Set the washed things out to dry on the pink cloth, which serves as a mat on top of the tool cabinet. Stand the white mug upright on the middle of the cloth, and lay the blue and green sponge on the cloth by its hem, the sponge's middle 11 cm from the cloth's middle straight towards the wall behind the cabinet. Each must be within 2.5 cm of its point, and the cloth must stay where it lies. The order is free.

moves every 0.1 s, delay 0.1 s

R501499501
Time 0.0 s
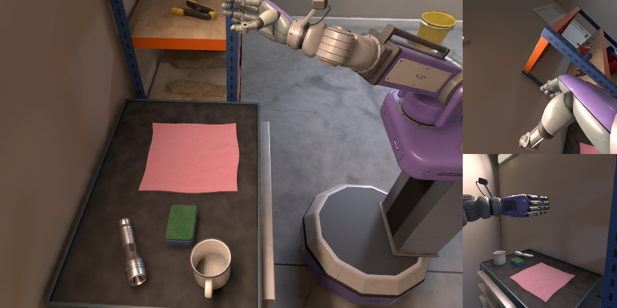C549 R499589428402493482482496598093t515490622i521603619m504605623r487605619l472601598e573608420

Rt500498500i500502499
R501499502t500491498i500510495m500506497r500503499l500501500
Rt500482493i500522487m500515491r500511494l499506496
Rt500478486i500523483m500522485r500519488l498513490
Rt499482487m500520484r500523483l497519483
Ri500508491r500514488l497516482
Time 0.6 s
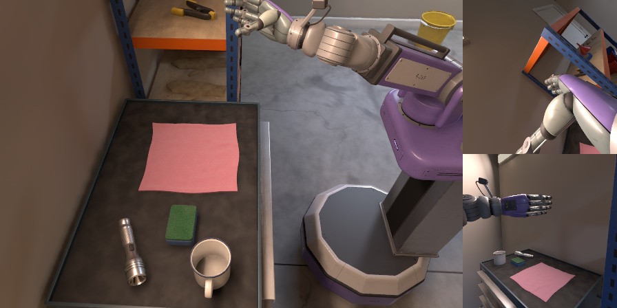C549 R499589429402493482482496598093t515469613i521626605m504623612r487620611l470611592e573608420

Rt500496495i500503496m500506494r500505494
Rr500503496
Ri500498501m500499500r500501499l501500501
R499504497500500498500t500503501i500494505m500495504r500494505l502496505
R496511490500500495500t500507504i500491508m500492508r500490509l503494508
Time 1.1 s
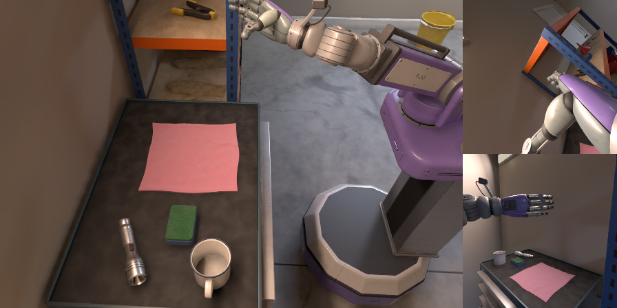C549 R499589428402493482482496598093t515463606i521630600m504631604r487631601l468623578e573608420

R492520481501500491500t500509507i500489509m500490509r500488510l503492509
R489528472502500487500t500511508i500489509m500489509l502492509
R487533467502501483500t500511507i500494504m500494504r500495504l501497504
R487535464502501482500t500505503i500495503m500494504r500497502l500497503
R486537463503500482500m500497502l500497502
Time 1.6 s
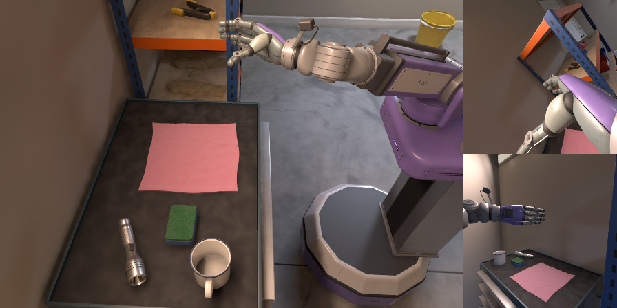C549 R494602416402513483483497598093t515477615i521615612m504618615r487617613l471614589e569610411

R486537463503500482500t500500499
R485537464502500481500t500502500
R485537463502500481500t501502501i500499501m500498501
R485538462502500481500t501509504i500495502m500496501
R486537463503500481500t500501500i500501499m500499500
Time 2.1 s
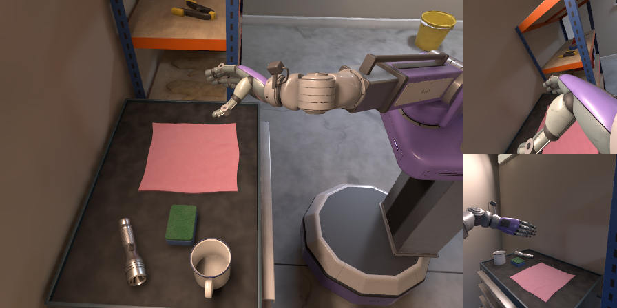C549 R487622398411542485483498598093t515480617i521613613m504614617r487616613l471610591e559612394

R485537463503500481500i500502499m500502499
R485536464502500482500i500503499
R485538463502500482500
R485537463502500482500
R485538463502501481500
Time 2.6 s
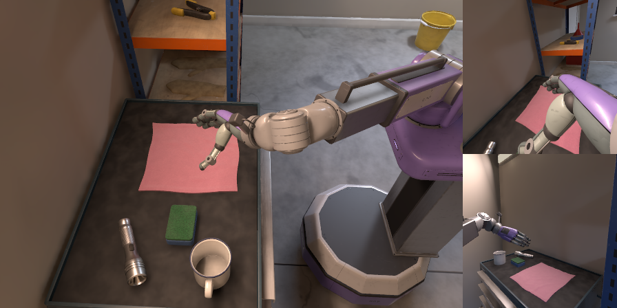C549 R480642379427568488483499599093t515481617i521614613m504615617r487616613l471610591e545616375

R484537463502501481500
R485537463502500482500
R486534466502500484500
R488528472502500486500
R491520480501500490500
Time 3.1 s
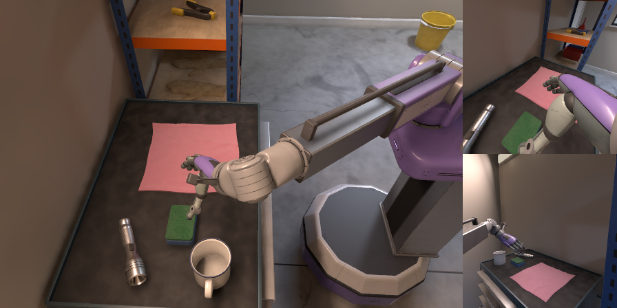C549 R473661361450586493484499599093t515480616i521614613m504615617r487616613l471610591e527623356

R495511489500499494500
R499504496
hold
R501499501500500500500
hold
R500501501t500501501i500498501m500498501r500497502l500497503
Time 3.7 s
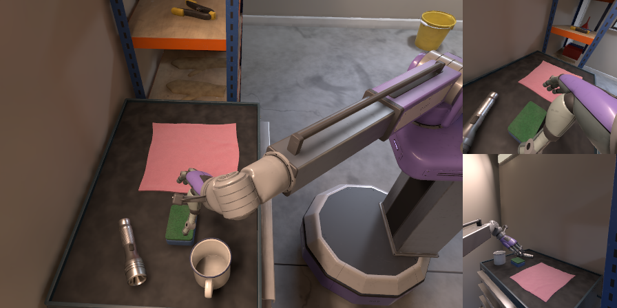C549 R471666357457590493484500599093t515480616i521614613m504615617r487616613l471610591e520626350

R497510501t500503502i500499500m500501500r500496502
R493520500t501505502i500498501m500499500l500498502
R492530500t501500500i500500501m500499501
R493533500t500502501i500496503m500495503r500497502l500498501
R496530501t500505503i500493504m500492505r500494504l500495504
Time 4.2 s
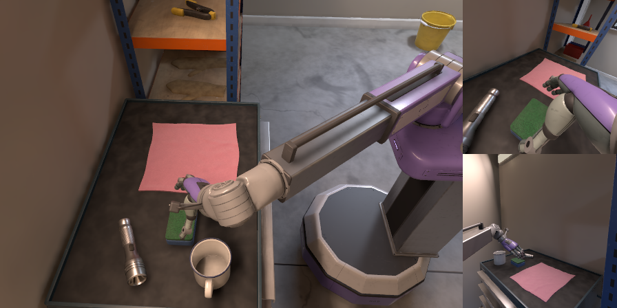C549 R469673356457590493484500599093t515484618i521612614m504614617r487612615l472608594e518632349

R499523501500500499500t500509504i500490505m500490505r500491504l500493505
R501512501t500509503i500490504m500489503r500490502l500492505
Rt500507501i500491503m500490501r500496501l500496502
Ri500499500m500497500r500497500l500498501
Rt500505500i500501500m500497500r500497500l500501500
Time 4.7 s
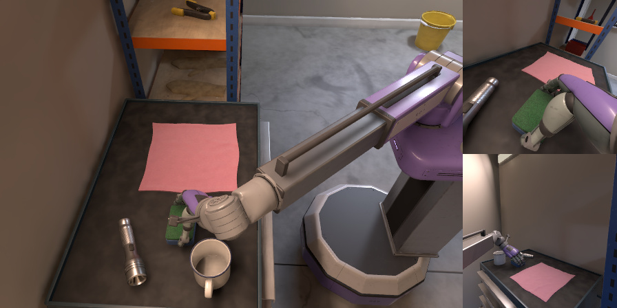C549 R468683356458590493484500599093t515492622i521601620m504602623r488602619l472600600e517641349

Rl500499501
Rl500501500
Ri500499500l500499501
Rl500498501
hold
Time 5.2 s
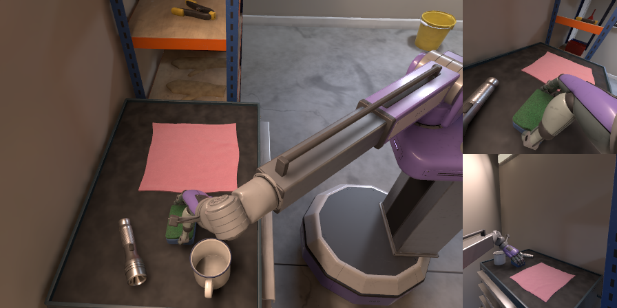C549 R468683356458590493484500599089t515496622i521601620m504599623r488598619l472599600e517641349

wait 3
R501498501
R502498502t500505501i500503499r500499500l500499500
Rt500510501i500501500m500496501
Rt500514501i500498501m500495501
Ri500496501r500499500
Rt500511500i500496501m500495500r500498500l500499501
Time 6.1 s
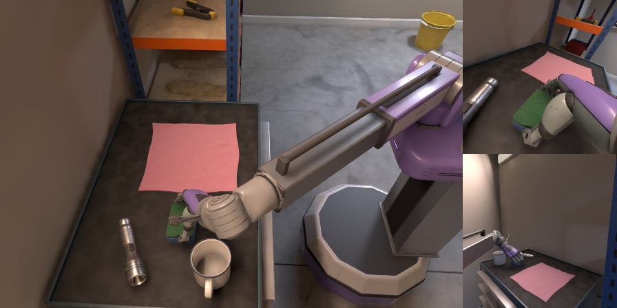C549 R468683356458590493484500599084t516501623i521602619m504598623r488598619l472596601e517641349

Ri500496501m500495500
Rr500498500
Rt499506500i500498501r500498500l500499501
R501497501t499503500i500500501r500498500
R501490501t499501500i500501500m500497500r500498500
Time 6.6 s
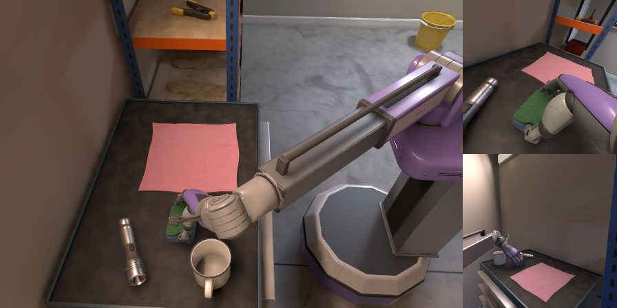C549 R468683356458590493484500599076t516506623i521599620m504596623r488596619l472595602e517641349

R501483501t499501500r500497500l500498501
R500479501t499501500
R500481501t499501500
R501488501t500501500
Rt500501500i500501500
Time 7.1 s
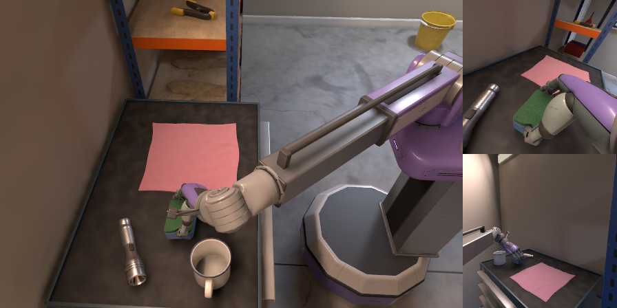C549 R468677356458590493484500599080t515503622i521600620m504595623r488594619l472593603e517635349

hold
hold
R496497510500501501500
R491495521500503501500t499502500
R485493536499504500500
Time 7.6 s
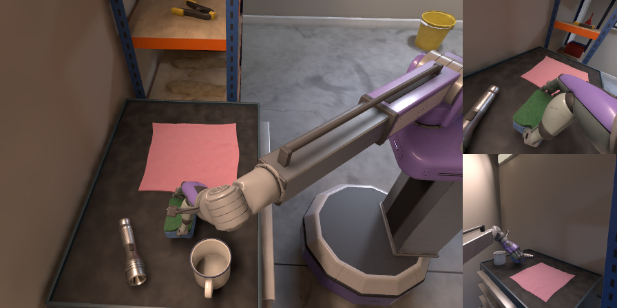C549 R468675357457590493484500599082t516500622i521601620m504595623r488594619l472592603e516634350

R482492546499505500500
R479493552500505500500m500498500
R478494555500505500500
R477496555500505501500
R477497556500506501500
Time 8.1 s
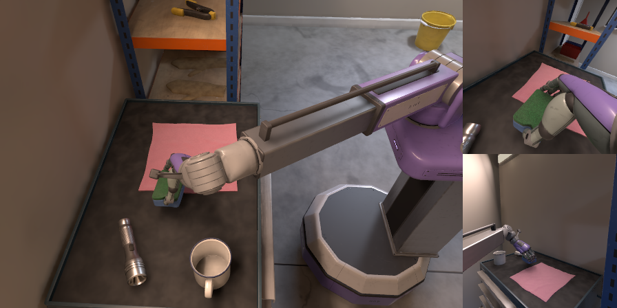C549 R458673378457590496492500600083t515500622i521601620m504595623r488594619l472592603e507632367

R477498555500506501500
R477499554500506500500
R478501553500505500500
R480504550501505501500
R484511540501504501500
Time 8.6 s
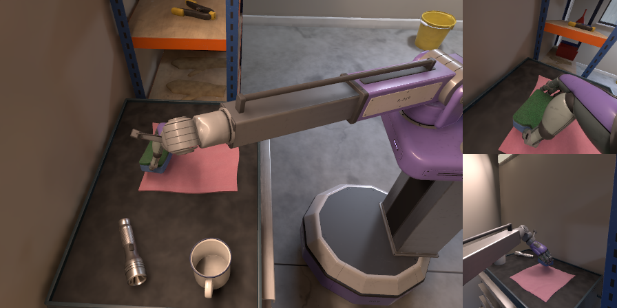C549 R446673405457590500501501600083t515500622i521601620m504595623r488594619l472592603e494632388

R490517527
R496519514500501500500
R500516505
R501509501
hold
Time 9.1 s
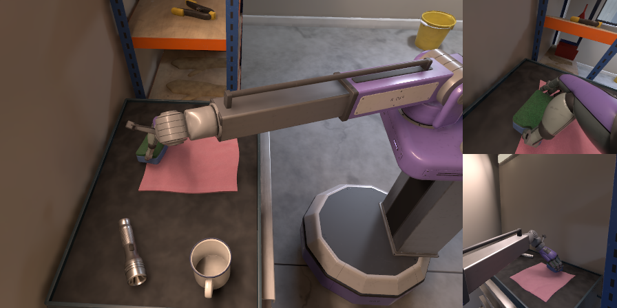C549 R441681417456590502505500600083t515500622i521601620m504595623r488594619l472592603e489638397

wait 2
R501499501t500501500i500502500m500500499r500501500l500502499
R501500501t500492499i500506497m500508498r500509499l500509496
Rt497484496i500512494m500516495r500515496l501513493
Rt498483495i500513493m500517495r500516495l500515491
Ri500509494r500513496
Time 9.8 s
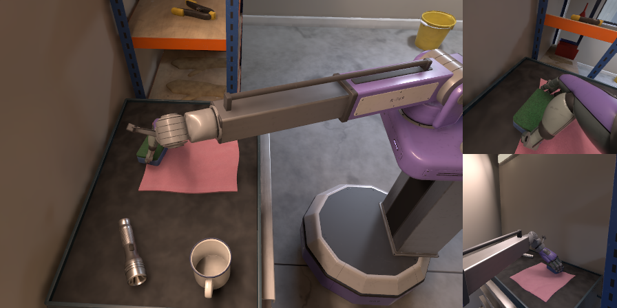C549 R441682417456590502505500600093t515495622i521605619m504600621r488600619l472598601e489640397

Ri500504497
Rt502498499i500498499l500502498
hold
hold
R501488501
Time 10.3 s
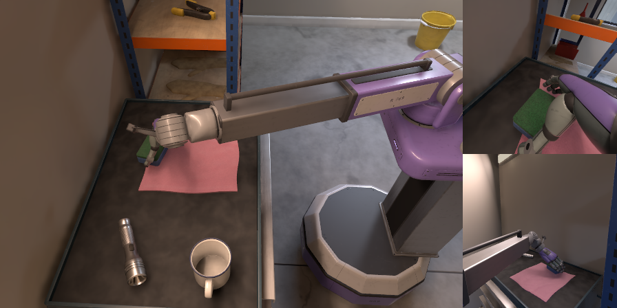C549 R441682417456590502505500600093t515480617i521613613m504615617r488616614l472610592e489640397

R502475500
R505461495500499500500
R509455487500497500500
R516462472500493500500
R523475460500489499500
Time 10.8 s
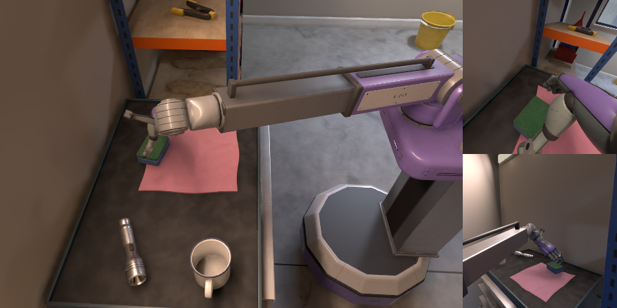C549 R443667413456590501502500600093t515480617i521613613m504615617r488616614l472610592e491629395

R527486452500487499500
R529491450500487499500
R530493449500487499500
R530494449500486499500
R529494449500486499500
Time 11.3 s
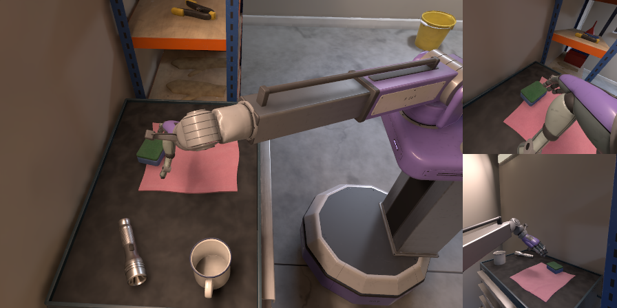C549 R456662389459591492481500598093t515480617i521613613m504615617r488616614l472610592e506622380

R529493450500486499500
R529493449500487499500
R529494449500487499500
R529496449500486499500
R529496449500486499500
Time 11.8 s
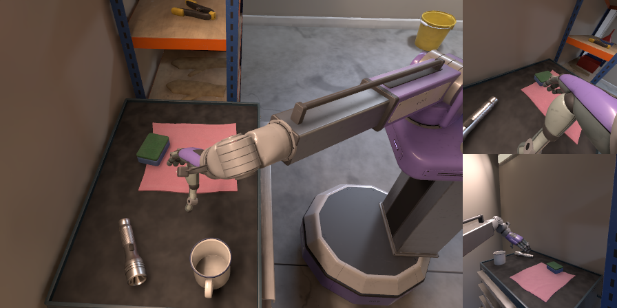C549 R470659363463592484459499591093t515480617i521613613m504615617r488616614l472610592e522620364

R529496449500486499500
R529497449500486499500
R528498451500487499500
R526498455500488499500
R521498464499491499500
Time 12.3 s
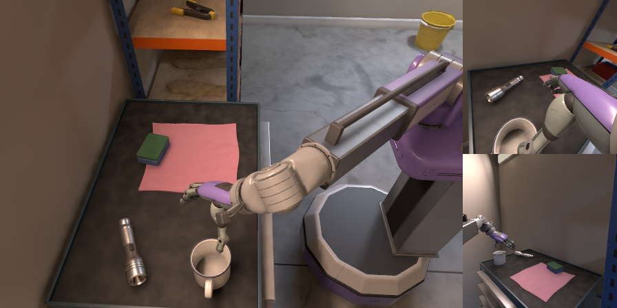C549 R484659338469592478440499580093t515480617i521613613m504615617r488616614l472610592e536619348

R515498475499493499500
R508499488
hold
hold
hold
hold
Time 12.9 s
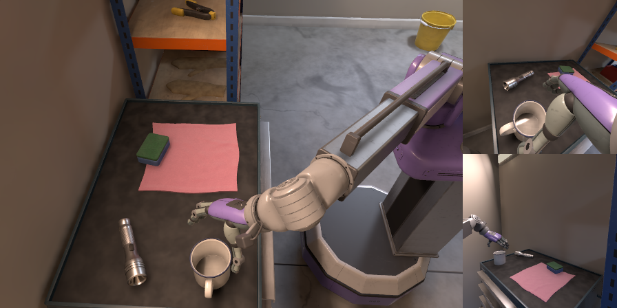C549 R489659329472592475433500575093t515480617i521613613m504615617r488616614l472610592e542618342

R498509500500498500500t500502501i500501500m500498501r500496502l500499501
R495519498500497500500t500505502i500498502m500495503r500495503l500496503
R494529497500497500500i500497502
R496532498500498500500t500505503i500495503m500495503r500496502l500496503
R498528499t500507504i500493505m500494504r500494503l500494504
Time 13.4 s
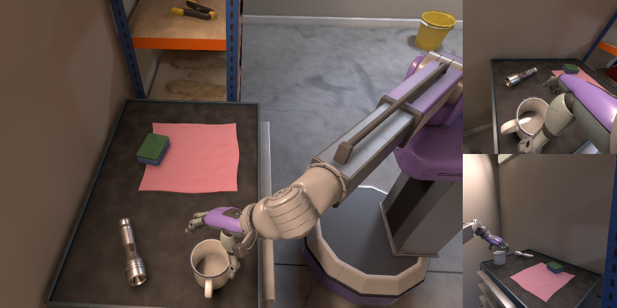C549 R487667328473593474431500572093t515484618i521611614m504610620r488611617l472607595e540624342

R500522501500499500500t500508503i500491505m500492503r500491503l500493505
R501512501t500508502i500490505m500490502r500490502l500492505
R501505501t500507500i500490503m500489500r500489500l500492504
Rt500506500i500501500m500489500r500490500l500493503
Rt500498499i500499500m500502500r500498500l500499501
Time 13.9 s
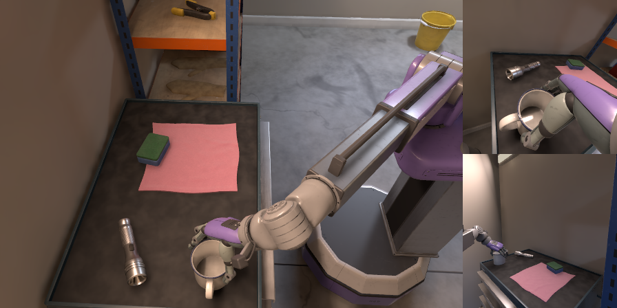C549 R487675328473593474430500572088t515495622i521599621m504597623r488597620l472596601e540632342

Rt500508502i499494502m500502501
Rt501519502i499487503m500499501
Rt501528501i499482503m500489499r500498500l500498501
Rm500490499r500495500l500495502
Ri499480503m500493499r500494500l500495502
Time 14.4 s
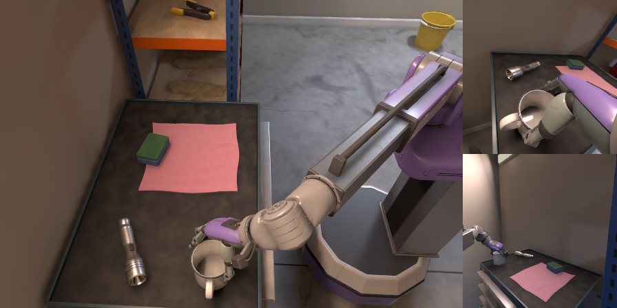C549 R487675327473593474430500572080t515499623i521598621m504591623r488595620l472595602e540632342

Rt501525500
hold
R501495502
R501487502
R500481501
R500480501
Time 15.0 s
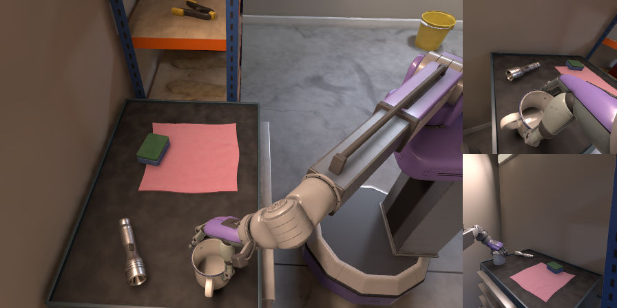C549 R487674328473593474430500571078t514500623i522597621m503590623r488590620l472591604e540631342

R501484501
R501490501
hold
hold
hold
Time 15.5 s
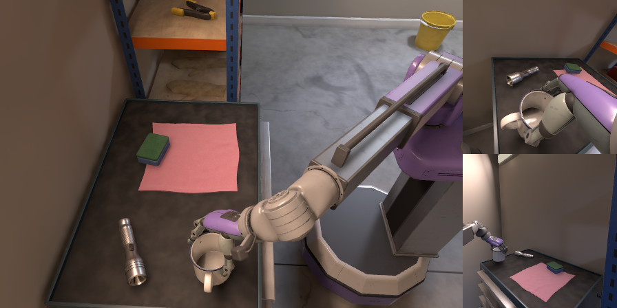C549 R487667328473593474430500572078t514500623i522596621m503590623r488590620l472591604e540626342

R499497512500502500500
R497495524500503500500
R494493540500505500500
R492493551500506500500
R490493558500508500500
R490494560500508500500
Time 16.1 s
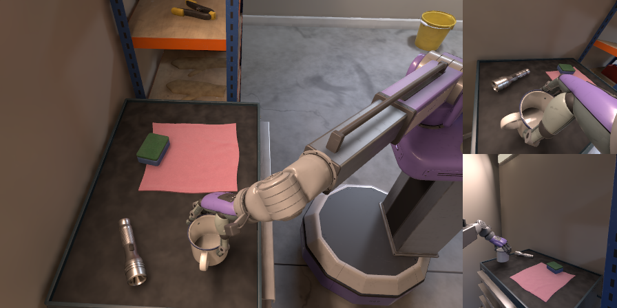C549 R485666341472593475434500575078t514500623i522596621m503590623r488590620l472591604e538625352

R490496560500508500500
R490498560500508500500
R489499560500508500500
R489499560500508500500
R490498560501508500500
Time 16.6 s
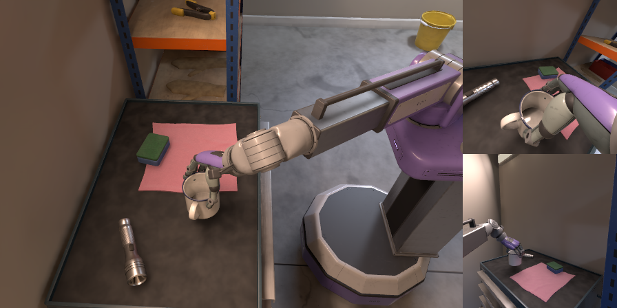C549 R479665370469593479445501583078t514500623i522596621m503590623r488590620l472591604e533624374

R490498560501509500500
R490498560501509500500t503524500i498484502m501496500
R490499559500508501500
R491500559500508501500
R491503556500507500500
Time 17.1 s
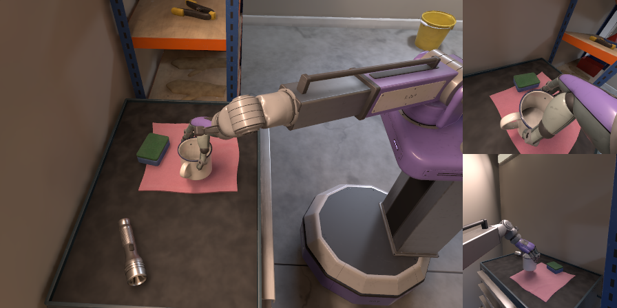C549 R473665399466593483457500590078t515500623i521596621m503590623r488590620l472591604e528624395

R493511544501506500500
R495518531501504500500
R499520515
R500516506500501500500
hold
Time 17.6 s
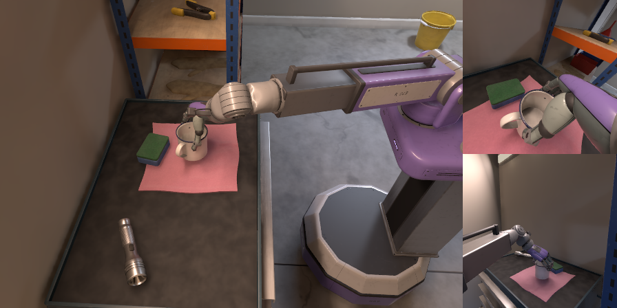C549 R470671418465593487464500593078t515500623i521596621m504590623r488590620l472591604e524630409

R501502501t500524499
hold
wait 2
R501501501t499512501i499492502m500498501
R501502501t500500501i500501500m500501500
Rt500499500r500501500l500501500
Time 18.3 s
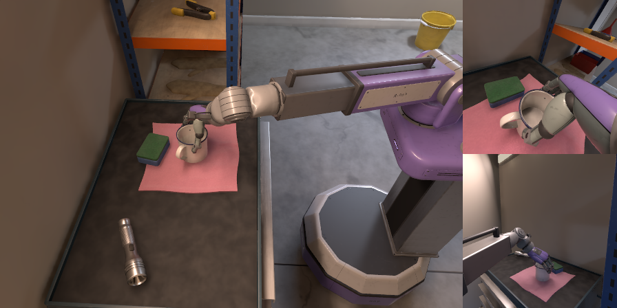C549 R470673418465593487465500594079t516500623i521597621m504590623r488590620l472591604e524632409

hold
Rt499501500i499499500m500501500r500502500l500501499
R501499500t499501500i499500500m500502500r500502500l500501499
R501490500t499497500i499503498m500506500r500506500l500504498
R501478501t499492499i500513494m500512500r500513500l500508496
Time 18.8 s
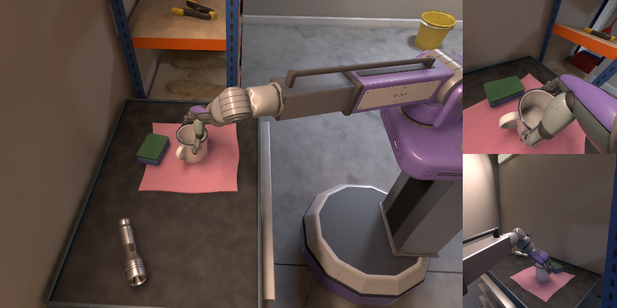C549 R470674418465593487465500594084t517496622i521599620m504592623r488592620l472592603e524632409

R504463501t499487496i500513492m500516497r500517497l500510495
R508454502t498488495i500512493m500515495r500515495l500512493
R520453503t498494497i500504497l500509494
R531457504t500498499i500501500
R539465505i500498502
